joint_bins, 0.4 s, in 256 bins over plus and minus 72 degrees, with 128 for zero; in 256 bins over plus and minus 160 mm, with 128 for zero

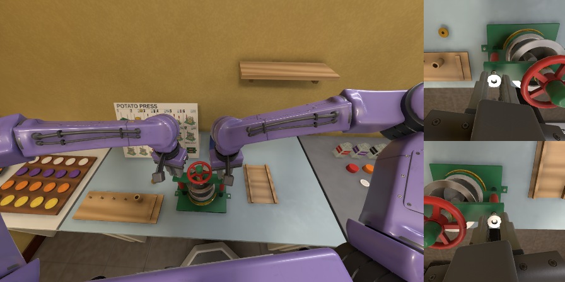R joints 129 33 63 125 -40 -84 100, 366 -76 214, 0 0 -100, 6 -100 0, 21. L joints 123 37 66 121 -42 -90 82, 392 92 214, 0 1 -100, -35 -94 -1, 21. Torso joints 756. Base. Head -6 49. Camera 128 -9 670, 66 -7 -75, -11 -99 0

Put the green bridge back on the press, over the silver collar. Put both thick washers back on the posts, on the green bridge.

126 127 125 130 123 133 129 0 126 127 126 129 123 132 128 1 128 128 128 128 128 128
